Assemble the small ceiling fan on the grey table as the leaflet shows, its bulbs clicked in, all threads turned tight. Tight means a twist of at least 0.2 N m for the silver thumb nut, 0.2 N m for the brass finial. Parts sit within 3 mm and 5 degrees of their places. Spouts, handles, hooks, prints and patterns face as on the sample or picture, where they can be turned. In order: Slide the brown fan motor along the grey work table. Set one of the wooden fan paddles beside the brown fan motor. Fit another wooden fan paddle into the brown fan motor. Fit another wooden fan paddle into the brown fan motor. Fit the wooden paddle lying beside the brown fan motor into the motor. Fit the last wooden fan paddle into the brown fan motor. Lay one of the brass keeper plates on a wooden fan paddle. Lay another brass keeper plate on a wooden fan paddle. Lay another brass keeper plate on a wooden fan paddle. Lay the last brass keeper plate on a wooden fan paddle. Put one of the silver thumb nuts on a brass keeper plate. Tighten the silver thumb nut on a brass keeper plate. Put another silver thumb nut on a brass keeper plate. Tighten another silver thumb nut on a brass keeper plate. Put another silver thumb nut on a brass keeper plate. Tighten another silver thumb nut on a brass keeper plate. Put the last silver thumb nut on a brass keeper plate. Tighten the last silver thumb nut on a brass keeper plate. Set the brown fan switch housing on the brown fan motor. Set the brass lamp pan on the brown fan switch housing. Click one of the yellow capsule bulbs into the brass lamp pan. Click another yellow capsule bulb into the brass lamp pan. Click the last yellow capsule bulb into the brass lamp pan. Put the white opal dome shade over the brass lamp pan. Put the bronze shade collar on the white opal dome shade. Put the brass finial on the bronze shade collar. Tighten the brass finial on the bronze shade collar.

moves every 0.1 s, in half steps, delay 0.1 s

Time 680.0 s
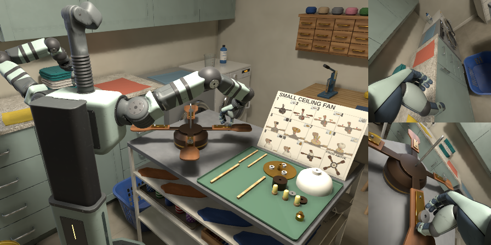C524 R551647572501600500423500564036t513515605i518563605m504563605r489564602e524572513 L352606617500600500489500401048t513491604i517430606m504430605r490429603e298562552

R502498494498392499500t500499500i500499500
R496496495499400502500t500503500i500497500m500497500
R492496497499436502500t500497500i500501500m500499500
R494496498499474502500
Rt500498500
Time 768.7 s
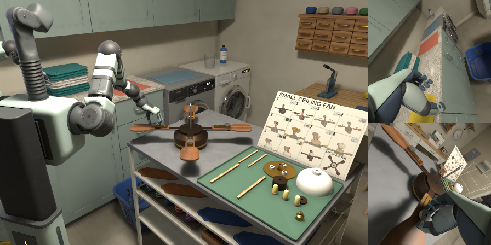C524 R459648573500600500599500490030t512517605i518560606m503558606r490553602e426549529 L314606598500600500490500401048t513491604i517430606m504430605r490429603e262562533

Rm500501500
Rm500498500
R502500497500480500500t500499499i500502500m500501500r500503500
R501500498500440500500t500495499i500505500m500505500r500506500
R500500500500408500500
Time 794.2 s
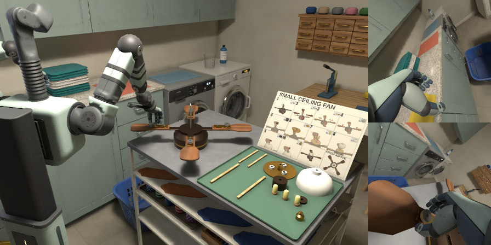C524 R459648573500600499531501595040t513513604i518566605m504566605r490566602e450541510 L314606598500600500489500401048t513491604i517430606m504430605r490429603e262562533

R499500497500402500500t500503500i500499500m500499500
R499500497500404500500t500508499i500497500m500499500
R499500497500402500500t499500500i500499500m500500501
R498498499501424498500t500503500i500497500m500498500
R499498497501462498500t499496500i500501500m500499500
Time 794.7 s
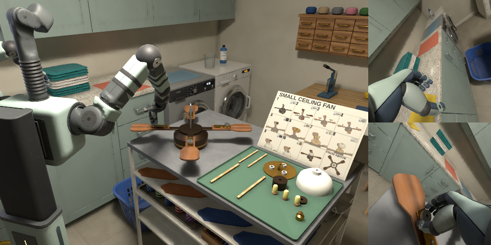C524 R459648573500600500448500586031t513519604i518562605m504563605r490563602e467549503 L314606598500600500489500401048t513491604i517430606m504430605r490429603e262562533

R499498497500488500500t500498500i500501500
R499498497i500501500
Rt500504500i500496500m500497500r500496500
Rm500495500r500495500
Ri500496500r500495500
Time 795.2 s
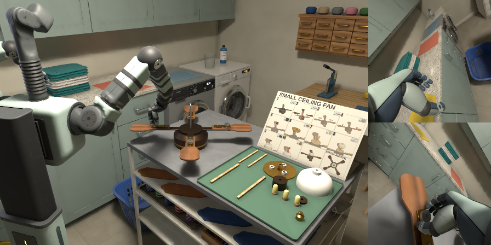C524 R459648573500600500440500580030t513518604i518560605m504561605r490561602e469551504 L314606598500600500489500401048t513491604i517430606m504430605r490429603e262562533

Rt500501500i500496500m500495500r500495500
Rt500499500i500496500m500495500r500495500
Ri500496500m500495500r500495500
Ri500496500m500495500r500495500
Ri500495500m500500499r500495500
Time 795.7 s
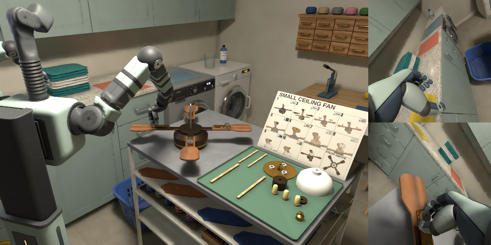C524 R459648573500600500440500580023t513519604i518555605m504554606r490553602e469551505 L314606598500600500489500401048t513491604i517430606m504430605r490429603e262562533

Rt500502500i500499500m500499500r500496500
Rt500507499i500498499m500498499
Rt501510498i500497498m500497499
hold
Ri500495499m500496499r500499500
hold
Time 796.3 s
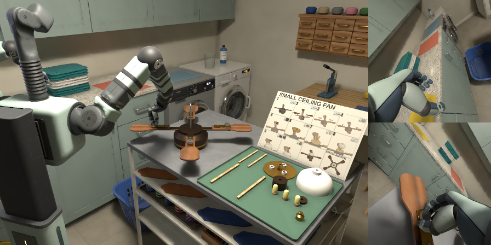C524 R459648573500600500440500580020t513521604i518554605m503553606r490548602e468551505 L314606598500600500489500401048t513491604i517430606m504430605r490429603e262562533

Rr500499500
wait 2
R499500497500530500500t501512497i499492498m500495498
R499500497500558500500t501518495i499489496m500493497
R497498498500568500500
R498498499500566500500t505520494i499489496m501491497r500499500
R500498500500572500500t507523493i499488496m501490496e468478510
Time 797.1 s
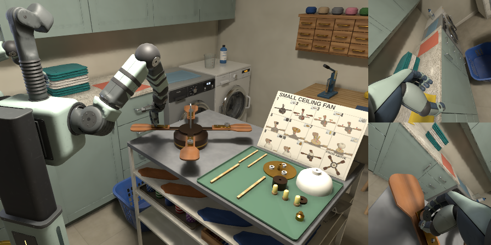C524 R458648573500600500468500595019t509521604i518552605m503553606r490548602e466547503 L314606598500600500490500401048t513491604i517430606m504430605r490429603e262562533

R503498499503572499500t506520494i499491497
R504498498503548499500t507522493i499491497m500488495
Rt508525492i499491497m500487495
Rt509526490i499490496m500486494r500496498
R507498497500502500500t510526490
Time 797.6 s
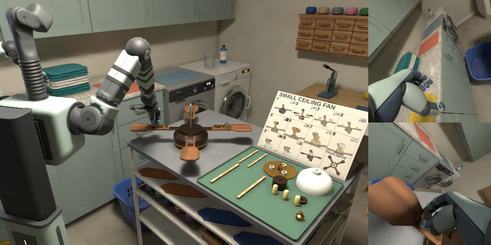C524 R458648573500600500514500599017t509522604i518549604m503555606r490547602e459543506 L314606598500600500490500401048t513491604i517430606m504430605r490429603e262562533

hold
hold
Rt507520494i499492497m501489496r500499500
Rt502507499i500497499m500496499r500501500
Rt499500500i500501500m500501500
Rt500499500
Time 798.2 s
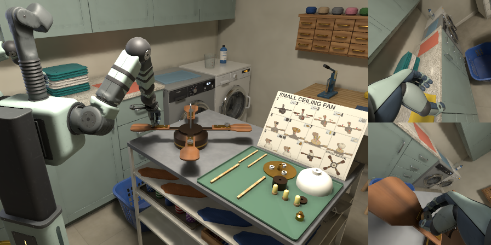C524 R458648573500600500514500599018t510522604i518550605m503555607r489545601e458543506 L314606598500600500489500401048t513491604i517430606m504430605r490429603e262562533

Ri500501500m500501500r500501500
Rt501500500r500502500
Rt500498500i500502500m500503500r500504500
Rt501494500i499508500m500507499r500509501
Rt502493500i499511500m500506499r500511501
Rt502497500i499511500r500512501
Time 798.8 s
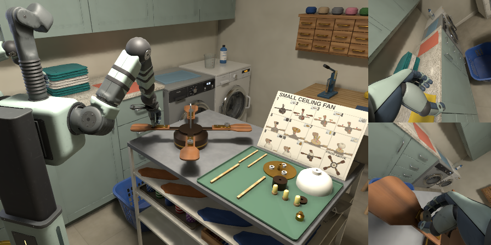C524 R459648573500600500515500599026t510518604i518555605m503559606r489549601e458543506 L314606598500600500489500401048t513491604i517430606m504430605r490429603e262562533

Rt502500500i500504500m500501499r500509500
Rt501502500
R499498497500496500500i500498500
R499498497500476500500
R502498497500458500500
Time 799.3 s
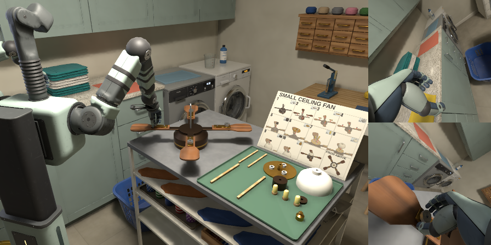C524 R459648573500600500514500599034t512516604i518563605m503563605r489562602e459543506 L314606598500600500489500401048t513491604i517430606m504430605r490429603e262562533

R505498496500466500500
hold
hold
Rt501502500i500499500m500499500r500499500
Rt501505500i500496500m500496500r500495500
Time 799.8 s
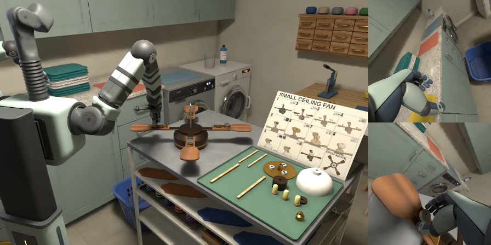C524 R459648573500600500493500600034t512516604i518562605m503563605r489562602e463545503 L314606598500600500489500401048t513491604i517430606m504430605r490429603e262562533

R499500497
Rt500504500i500496500m500496500r500495500
Rt500504500i500496500m500496500r500495500
Rt500504500i500496500m500496500r500495500
Rt500499500i500496500m500496500r500495500
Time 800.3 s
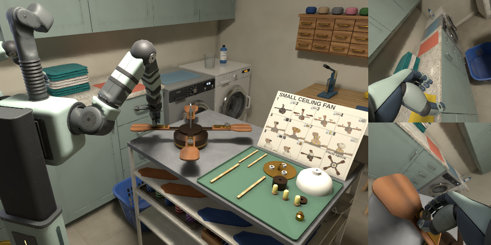C524 R459648573500600500493500600024t513521604i518557605m503558605r489556602e463545503 L314606598500600500489500401048t513491604i517430606m504430605r490429603e262562533

Ri500501500m500496500r500495500
Rt500504499i500499500m501500500r500498500
Rt500510498i500497499
R499498497500506500500t500509498
R501498498500538500500t500505499i500498499m500499499
R501498498500574500500t501505499i500497499m500498499
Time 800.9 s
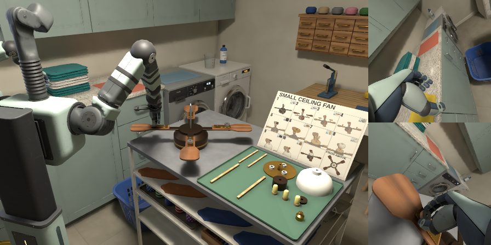C524 R459648573500600500495500600021t513523604i518556605m504557605r489551602e463545503 L314606598500600500489500401048t513491604i517430606m504430605r490429603e262562533

R501498498500592500500
R498498499502596501500t502506499
R498498499502596501500t503507499i499495499
R501498498502596501500t505508499
R502498497500598500500t504506498i499496499m500497499
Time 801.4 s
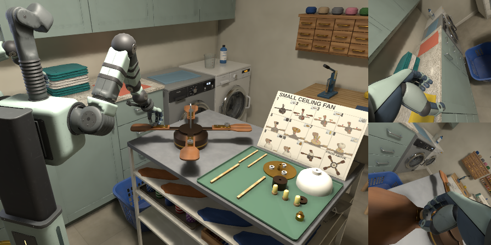C524 R459648573500600500565500576021t511523604i518556605m504557605r489551602e441541516 L314606598500600500490500401048t513491604i517430606m504430605r490429603e262562533

R504498493500600500500t503506499m499496499
R505500492500598500500t503507498m500494498
R505500492500590500500i499496499
R502500494500558500500t500506498m500497499
R502500494500522500500t501507498
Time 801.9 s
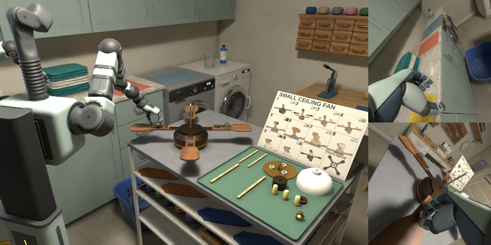C524 R459648573500600500600500500020t513523604i518556605m504556605r489551602e427548528 L314606598500600500489500401048t513491604i517430606m504430605r490429603e262562533

hold
hold
Rt502504500i500498500m500498500
Rt499500500i500499500m501500500
Rt500499500i500500499m500501500r500501500
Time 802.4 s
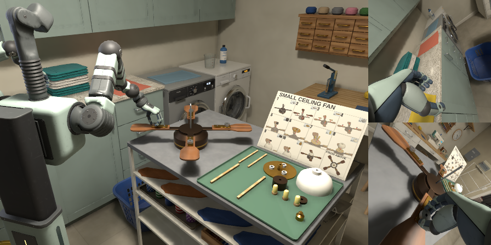C524 R459648573501600500599499490021t512523604i518556605m503556605r489551602e426549529 L314606598500600500489500401048t513491604i517430606m504430605r490429603e262562533

Rm500502500
Rt499499500i500500499m500502500r500502500
Ri500501500m500502500r500502500
Rt499496500i500504501m500504500r500505500
Ri500504501r500504500
Rt500497500r500504500
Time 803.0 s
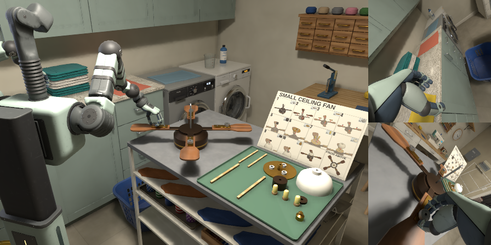C524 R459648572500600500600500490026t512520604i518559605m503559605r489554602e426549529 L314606598500600500489500401048t513491604i517430606m504430605r490429603e262562533

Rt501498500r500506500
Rr500506500
hold
R501500498500478500500t500497500i499502500m500503500r500504500
R500500500500436500500t500494500i499506500m500506500r500506500
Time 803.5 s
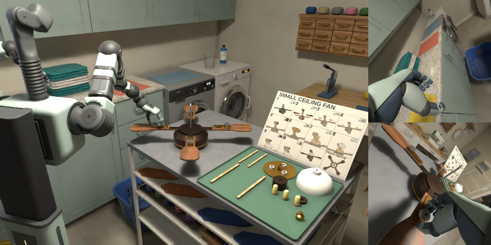C524 R459648572500600500600500490032t512517604i518562606m503562605r489562602e426549529 L314606598500600500489500401048t513491604i517430606m504430605r490429603e262562533

R501498498500406500500
R500498496500396500500
R499500497500396500500
R498500499500398500500
R500500500500398500500t500505500i500496500m500497500r500497500e593494443
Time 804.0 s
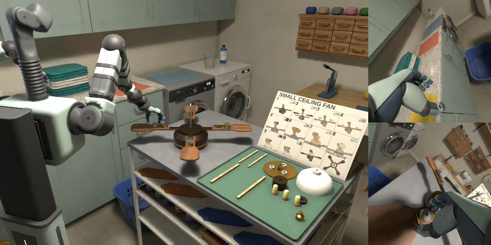C524 R459648573500600499578500562044t512511604i517567606m503567605r489568602e435541519 L314606598500600500489500401048t513491604i517430606m504430605r490429603e262562533

R501500498500398500500i500495500m500495500r500495500e594504446
R502500497500398500500
R501498498500396500500t500505500m500499500
R499500497500394500500t500499500m500499500
R498500499501392498500t501500500
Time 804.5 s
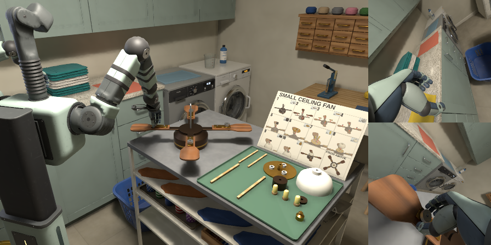C524 R459648573500600499498501600034t512516604i517563606m503563605r489563602e459543506 L314606598500600500489500401048t513491604i517430606m504430605r490429603e262562533

R498500499503408499500t500499500
R499498497500448500500
R499498497
R498498496500498500500
Rt500503500i500496500m500497500r500497500
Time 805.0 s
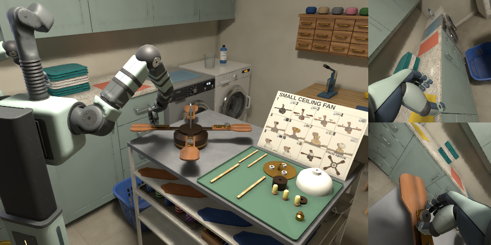C524 R459648573500600500440500580034t513516604i517563606m503562605r489563602e467550506 L314606598500600500489500401048t513491604i517430606m504430605r490429603e262562533

Rt500505500i500494500m500495500r500495500
Ri500494500
Rt500504500i500494500m500495500r500495500
Rt500499500i500494500m500495500r500495500
Rt500499500i500494500m500495500r500495500
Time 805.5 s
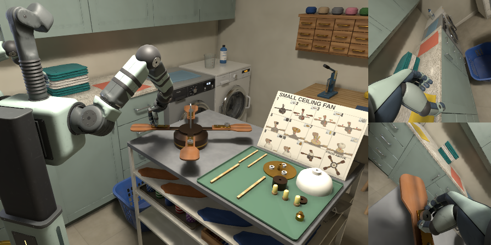C524 R459648573500600500440500580024t513520605i517556606m503557605r489558602e467550506 L314606598500600500489500401048t513491604i517430606m504430605r490429603e262562533

Ri500498499m500495500r500495500
Rt500505500i500497499m500500499r500494500
Rt501510498i500495498m500500499
Rt501513497i500493498m500499499
Rt501511497
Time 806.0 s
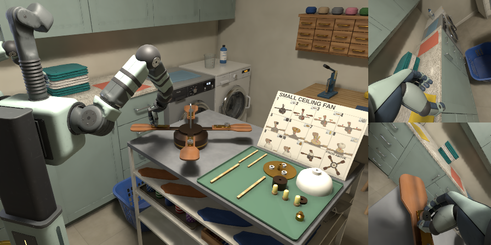C524 R458648573500600500440500580022t513520605i517554606m503555605r489550602e467550506 L314606598500600500490500401048t513491604i517430606m504430605r490429603e262562533

Ri500492498m500496499r500498500
hold
Rt501510498
hold
Rt500507499i499495499m500498500
Rt500501500i500499500m500499500
Rt500499500i500501500m500501500r500501500
Rr500502500
Rt500499500i500501500m500502500
Ri500501500r500502500
Rt500496500i500505500m500504500r500504500
Rt500495500i500509500m500506500r500509500
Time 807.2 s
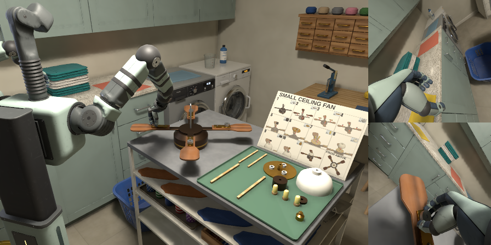C524 R458648573500600500440500580024t513519605i518555606m503556605r489549602e467550506 L314606598500600500489500401048t513491604i517430606m504430605r490429603e262562533

Rt500496500i500507500r500511500
Rt500499500i499504499r500510500
Rt500501500i499500499
hold
Rt500505500i500496500m501497500r500496500
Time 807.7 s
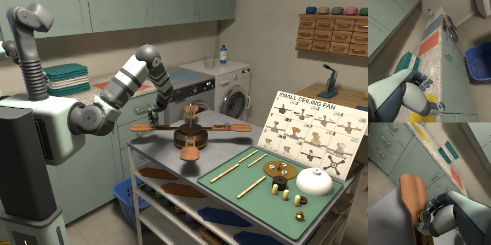C524 R458648573500600500440500580035t512515605i518562605m503562605r489561602e467550506 L314606598500600500489500401048t513491604i517430606m504430605r490429603e262562533

Rt500507500i500496500m501494500
Ri500496500r500495500
Rt500505500i500495500m500494500r500495500
Rt500500499m500494500r500495500
Rt500499500i500496500m500494500r500495500
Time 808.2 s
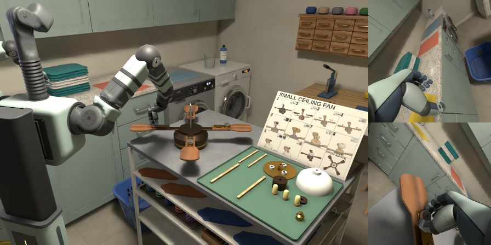C524 R459648573500600500440500580024t512520605i517557605m504556606r489557602e467550506 L314606598500600500489500401048t513491604i517430606m504430605r490429603e262562533

Ri500495500m500500499r500495500
Ri500495500r500495500
Rt500503500i500499500m500497499r500496500
Rt501508498i500498499m500495499
hold
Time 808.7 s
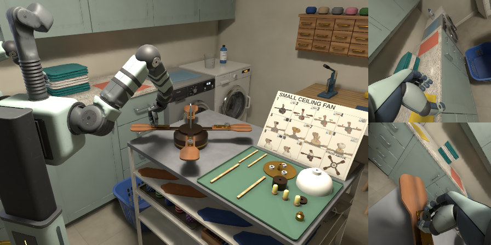C524 R458648573500600500440500580023t512519605i518553606m504555605r489549602e467550506 L314606598500600500490500401048t513491604i517430606m504430605r490429603e262562533

Rt501508498i500497499
Rt500508499i500496499
hold
Rm500495499
Rt501508498
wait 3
R501500498
hold
R501500498
hold
hold
R501500498500530500500t500510498i499494498m500495498
R501500498500558500500t501517496i499491497m500493497
